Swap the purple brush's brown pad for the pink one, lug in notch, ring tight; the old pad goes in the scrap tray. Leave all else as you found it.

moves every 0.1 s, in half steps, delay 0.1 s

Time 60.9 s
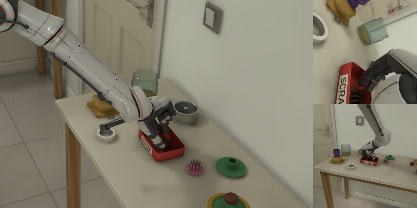C531 R525719560547588511498488599045t521533677i534600678m508600678r486559590l469556582e417604519

R518442481504516516500l501500502
R530452467505522521500r500499502l501500502
R540472458505526523500
R546484453505528523500
R545486451505528523500
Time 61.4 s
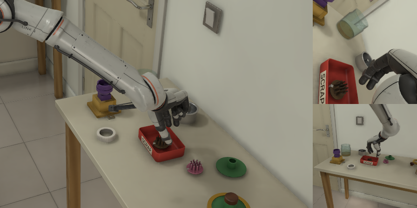C531 R534710550531595508521485597058t521527677i534606678m509607678r486558593l470556584e420606516

R545488451503528522500
R545490451501530520500
R546490453499530520500
R546490453497530521500
R544490453497528519500
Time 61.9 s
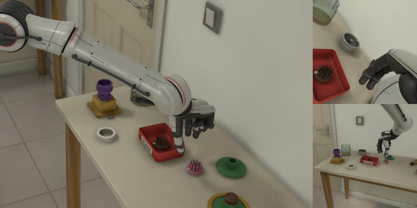C531 R546708536511599503549492587059t521527677i534606678m509607678r486558593l470556584e429617512

R540490458496526517500
R528492470496520513500
R518494481497512507500
R507496493498506502500
hold
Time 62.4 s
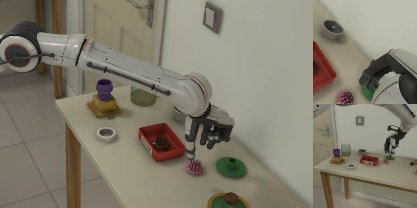C531 R552706529499600500563500578059t521527677i534606678m509607678r486558593l470556584e435626511

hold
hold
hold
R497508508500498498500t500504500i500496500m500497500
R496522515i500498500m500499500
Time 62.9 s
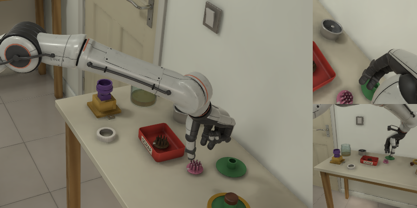C531 R553707529500600500563500578057t521527677i534606678m509606678r486558593l470556584e434626511

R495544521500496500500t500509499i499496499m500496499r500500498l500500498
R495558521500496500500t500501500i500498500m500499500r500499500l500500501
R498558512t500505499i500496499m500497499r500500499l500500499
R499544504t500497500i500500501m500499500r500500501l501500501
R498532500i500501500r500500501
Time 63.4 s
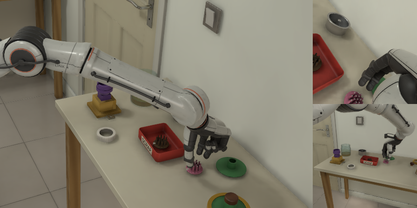C531 R552721533500600500561500579047t521533676i534601678m508602677r486557593l470556584e437630512

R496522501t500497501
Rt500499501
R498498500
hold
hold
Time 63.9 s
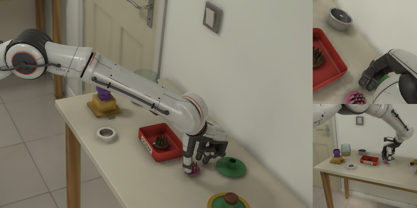C531 R552724533500600500561500579052t521530677i534602678m508602677r486557594l470556584e437631512

hold
R493496497500494500500
R487496494500488500500
R485498492500486498500
R485498494500488500500
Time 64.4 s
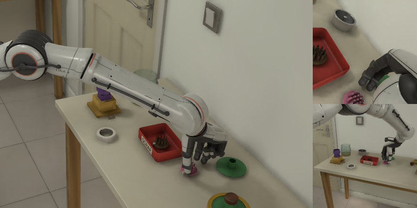C531 R550724532500600500555500583051t521530677i534602678m508602677r486557594l470556584e437631511

hold
R496498501500498500500
hold
hold
R496496501500496500500
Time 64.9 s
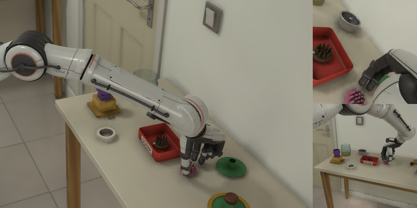C531 R550724532500600500553500585051t521530677i534602678m508602677r486557594l470556584e437631511

R494496499500490500500
R492498497500480500500
R490498497500474500500
R490498497500472500500
R490498497500474500500
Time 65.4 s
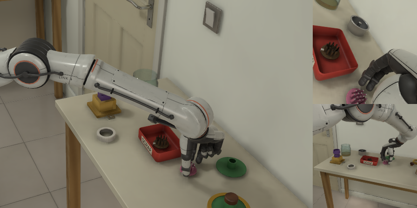C531 R548724531501600500536500593051t521530677i534602678m508602677r486557594l470556584e440638510

R492498499500480502500
R494498499500488502500
hold
hold
R496496501
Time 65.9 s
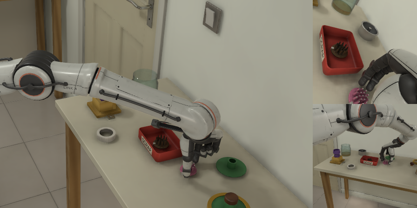C531 R547724531500600500526500597051t521530677i534602678m508602677r486557594l470556584e442644509

hold
hold
Rt500505499i500498500m500498500
Rt500507499i500495500m500496500
hold
Ri500495500m501496500
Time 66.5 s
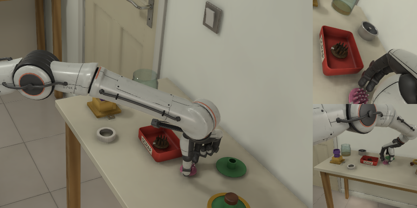C531 R547724531500600500526500596042t521536676i534598678m508599677r486557594l470556584e442643509

Rt500503500i500495500m501496500
Ri500495500m500496500
Rt500503500i500495500m500496500
Rt500503500i500495500m500496500
Rt500503500i500495500m500496500
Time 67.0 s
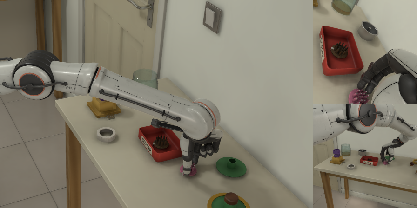C531 R547724531500600500526500596032t521539676i534591678m509593677r486557594l470556584e442643509

Rt500499500i500499500m500496500
Rt500498500m500500501
Rt500506499i499497499m500499499r500500499l500500499
Rt501513497i499493498m500496498r500500496l500500496
Rt501513497l501500496
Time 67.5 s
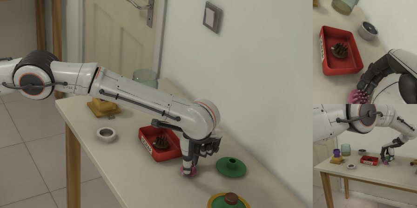C531 R547724531500600500526500596028t521541676i534589678m509591677r486557592l470556583e442643509

R498496500i499493498m500495498r500500496l501501496
R496482503500500498500r500500496l501501496
R495464505501500496500r500501496
R484450514501500492500t500511498r500501496l500501497
R473448522501502490500r500501496l500501497
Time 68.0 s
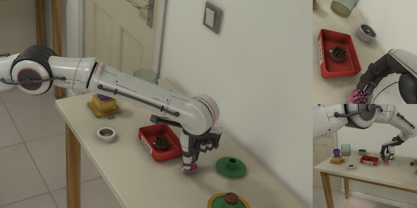C531 R546718532503600500526499596027t522541676i534588678m509591677r486557586l470557577e439636510

R466446531502504486500m500494498r500501496l500501497
R457452541502504486500t501513497i499492498r500501496l500501497
R447456552504502485500t501515496m499493498r499501497
R438460560504502485500r499502498l500501498
R431460565506504485500t501516496i498491498m500492498
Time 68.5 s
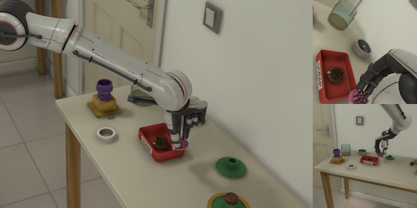C531 R535706544517598502529493595026t521542676i534588678m508590677r486559580l469559573e422609515

R427462569506504489500r500502499
R427466571507504493500
R428470573507504495500
R427472571506502497500
R429472571506502501500
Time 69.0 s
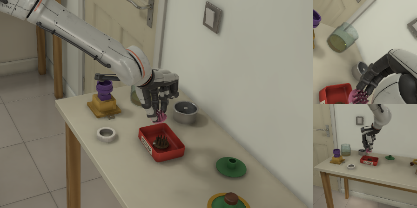C531 R516697564526596507532485593025t521542676i534587678m509590678r486561580l469559572e402593521

R430470573507504503500
R432470573505504507500
R432470573501502510500
R434470572500502512500
R432470573500504514500
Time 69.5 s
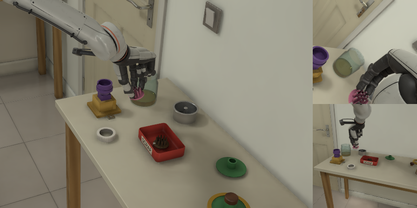C531 R498689584520598508537485592025t521542676i534587678m509590678r486561580l469559572e387586526

R434470572498504516500
R436470574495504519500
R436470572493504519500
R439472567492504517500
R451478554494502513500
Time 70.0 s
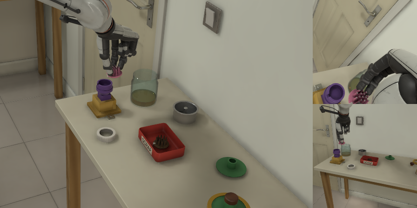C531 R480682604505600502542496591025t521542676i534587678m509590678r486561580l469559572e380584529

R469484537495502509500
R482492519497500507500
R493496505501500504500
hold
hold
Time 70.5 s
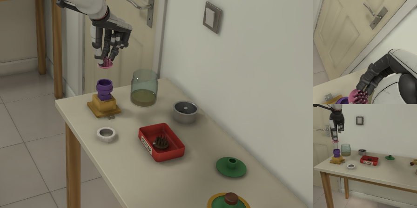C531 R475680609500600500543500590025t521542676i534587678m509590678r486561580l469559572e379584531

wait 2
R500498498
R499498496
hold
R500498498
hold
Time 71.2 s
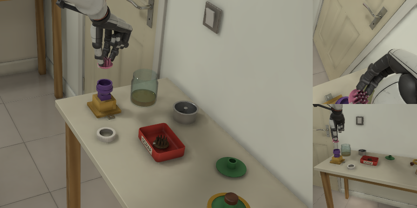C531 R476680609500600500543500590025t521542676i534587678m509590678r486561580l469559572e379584530

hold
R500512498497498505500
R502528500494496511500
R505546503490494518500
R507558503491494520500
R504554501494496513500
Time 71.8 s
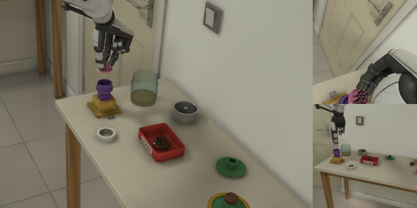C531 R476688609490599495540509591025t521542676i534587678m509590678r486561580l469559572e389588536

R500538500
R498520498
R500512498
R502506500
R502504500
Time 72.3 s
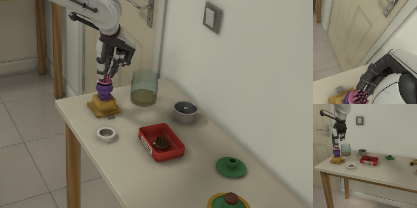C531 R476696610487599493538512592025t521542676i534587678m509590678r486561580l469559572e393590537

R502500500
R500500500501500496500
R498500498505500491500
R493500495508500487500
R491502495510500482500
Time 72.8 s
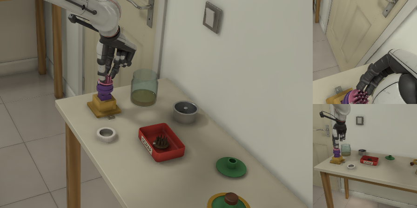C531 R477697610491599495538508592025t521542676i534587678m509590678r486561580l469559572e390589536

R489504494510500484500
R491504495507500491500
R497506496501500496500
hold
R498504498
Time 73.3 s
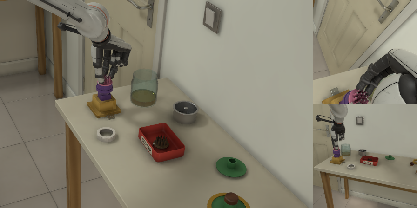C531 R476698609501600500539499592025t521542676i534587678m509590678r486561580l469559572e386587534

hold
Rt500516496
Rt500512497i499493498m500495498
Rt500504499i500498499m500498499
Rt500499500i500501500m500501500
Rt500499500i500502500m500501500
Rt500498500i500502500m500502500
Rt500498500i500502500m500502500
Rt500497500i499503500m500503500
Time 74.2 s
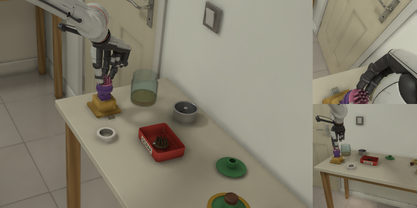C531 R476698609501600500539500592031t521539676i534590678m509593678r486561580l469559572e386587534

hold
R500494498i500505500m500502500r500500504l501498504
R500478498t500494500i500510500m500507500r500498505l500498504
R499458496500498500500t500488500i500514500m500512500r500497510l501498508
R500432486500488500500t500484500i500517500m500516500l501498506
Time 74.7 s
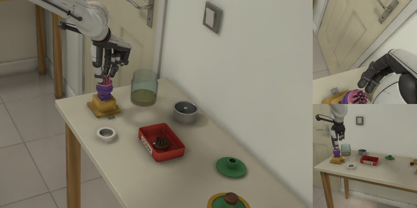C531 R476694609501600500538500592048t521532676i534601678m509601678r486558586l469557577e385586533

R502422469500476500500m500512500r500500505l500500505
R507456436500468502500r500500503l500500502
R513504407500464502500r500500503l500500503
R516542399500464502500
R514556401498464502500
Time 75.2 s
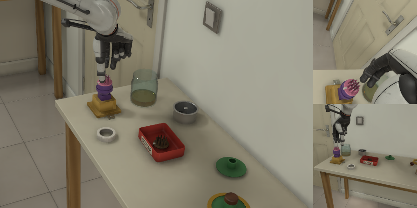C531 R478690589501600501507499600072t521520676i534613678m509613678r486558593l469556584e388586528

R511568407498464502500
R512576415498464502500r500499501
R511580424498464502500
R507576434498468502500
R504562457498476500500
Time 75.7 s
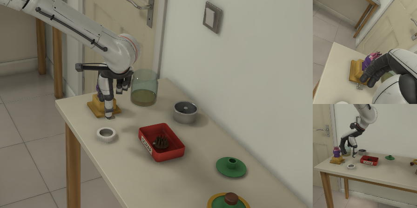C531 R481710569500600501476499597072t521519676i534613678m509613678r486557594l469556584e404594526

R501542480498486500500
R499520494498494500500
hold
hold
hold
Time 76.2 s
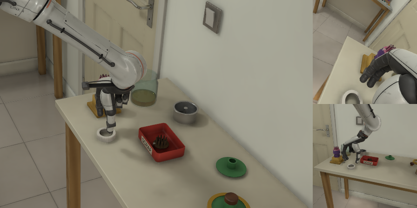C531 R481714568500600500471500596072t521520676i534613678m509613678r486557594l469556584e408597526

R498514500t500503500i500498500m500498500
R498530500t501504500r500500499l501500500
R498546498500498500500t500502500i500498500r500501500
R498554498t500504500i500495500m500495500
R498544500t500504500i500495500l500499501
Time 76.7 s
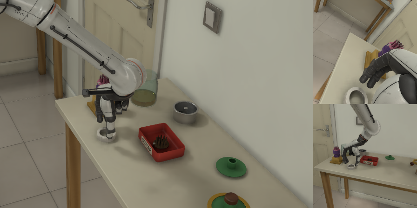C531 R481723568500600500471500596066t521523676i534610678m509610678r486557594l470556584e412600526

R498530500i500495500m500495500
R498512498t500504500i500495500m500495500
R498502498i500495500m500495500
Rt500499500i500495500m500499500
Rt500502500i500499500m500499500
Rt501508499i499497499m500497499r500500497l501501497
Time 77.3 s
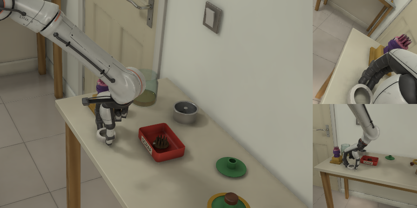C531 R481727568500600500471500596057t521526676i534603678m509604678r486558594l470555585e414601527

Rt501515498i499495499m500494498r500500496l501501496
Rt501516498i499493499m500493498r500500496
Rt501516498i499492499r500500496l501501496
R498498500m500492499r500500496
R498486500m500492498r500500496l501501497
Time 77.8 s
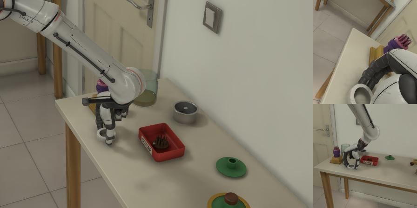C531 R481727568500600500471500596054t521528677i534603678m509603678r486558588l470557579e414601527

R496466503500496500500r499501496l500501497
R497438508500486500500
R495416521500476500500r499501496l500501497
R493410537500470500500
R490416554500470502500r500501496l500501497
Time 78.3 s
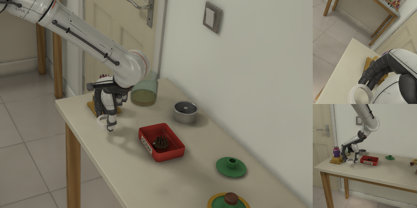C531 R481711572501600500456500590054t521528677i534602678m509603678r486558583l470558575e410598528

R489422564500470502500
R490422568498470502500
R488426570498470500500r500502499
R486430573500470500500
R485438579500470502500
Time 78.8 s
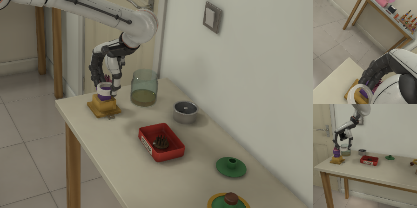C531 R478690591501600500433501574054t521528677i534602678m509603678r486560580l469559573e409600537

R488454583500470502500
R487482581500470502500
R489510566500474502500
R494526539500482500500
R496528513502488500500
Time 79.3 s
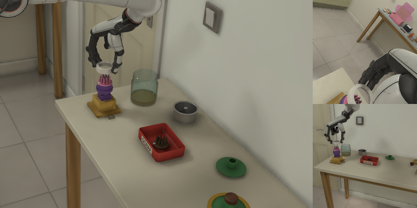C531 R476688609500600499417501555054t521528677i534602678m509603678r486560580l469559573e415609549

R498516498
hold
hold
hold
R498508500
R498520500
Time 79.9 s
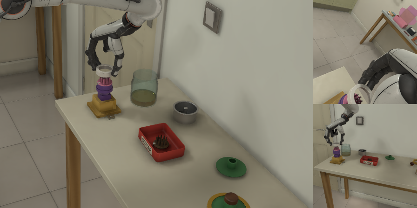C531 R476690609500600500415500553054t521528677i534602678m509603678r486560580l469559573e416610549

R498532500
R498536498
R500528498
R500516498
R500510498
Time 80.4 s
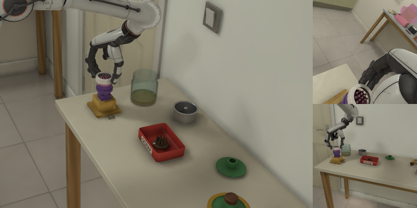C531 R476698609500600500416500553054t521528677i534602678m509603678r486560580l469559573e417612550

R498510498
R498510498
R498508498
hold
hold
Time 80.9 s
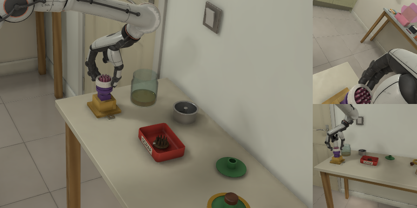C531 R476701609500600500416500554054t521528677i534602678m509603678r486560580l469559573e417612550

R500502498500506500500
R500502498500514500500
R500502498500532500500
R500502498500552500500
R500502498500574500500
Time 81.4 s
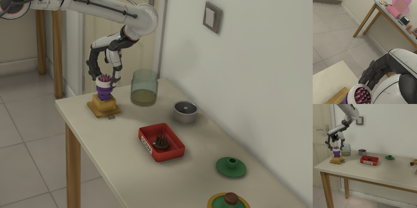C531 R476701609500600499430500572053t521528677i534602678m509603678r486560580l469559573e414607547

R500502498502590500500
R497502496502596498500
R497502496502598498500
R497502496502592498500
R497502496502584498500
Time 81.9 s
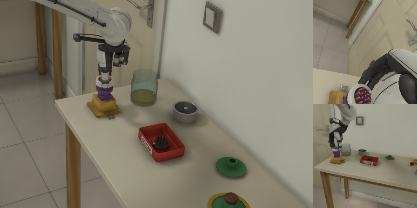C531 R476701609499600500510500600053t521528677i534602678m509603678r486560580l469559573e395591537

R498502498499572496500
R498502498499560496500
R498502498500550498500
R497502496500544498500
R497502496498540498500
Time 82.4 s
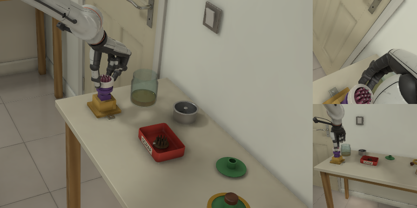C531 R476701609499600501560500580053t521528677i534602678m509603678r486560580l469559573e383586534

R498504498498536498500
R498504498498534498500
R497502496498530498500
R497504496500528500500
R497504496500530500500
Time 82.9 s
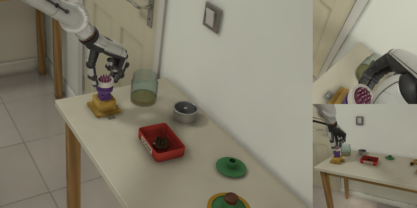C531 R476701609500600501582500558053t521528677i534602678m509603678r486560580l469559573e379585534

R497504496498530500500
R498504498498532500500
R499504496498536500500
R499504496498540498500
R498504498498550498500i500493499m499493499r499501499
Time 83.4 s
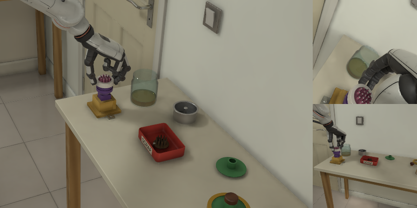C531 R476701609500600501596500529053t521528677i534602678m509603678r486560580l469559573e378585536

R500502498498558500500
R500502498498570500500
R500502498496584501500
R498502498496594501500
R498504498498598500500
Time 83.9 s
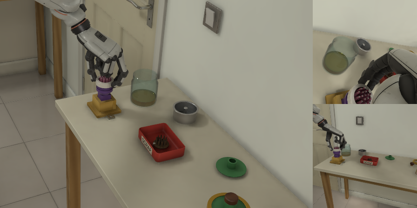C531 R476700609500600501592500460053t521528677i535602678m508603678r485561580l469559573e383589548

R498504498498598500500
R498502498496598503500
R498502498498598502500
R500504498498600502500
R500502498498600502500
